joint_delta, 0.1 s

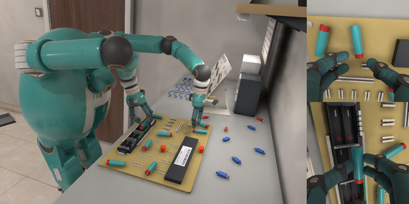R joints 108 27 -99 123 -114 68 -53, 329 39 53, 34 9 -94, 94 -3 34, 12, tips 0 -14 145, 12 15 146, -12 15 146. L joints 93 41 -87 73 -84 79 -41, 544 135 61, -1 4 -100, -1 -100 -4, 28, tips 0 23 146, 12 -22 146, -12 -22 147. Torso joints 486. Base. Camera 680 -846 550, -31 87 -38, 93 35 6

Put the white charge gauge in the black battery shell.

R500501500501499500501488t500514494i500487495m500487495 L493467499415503498552501t500500500i500500500m500500500 B500500500
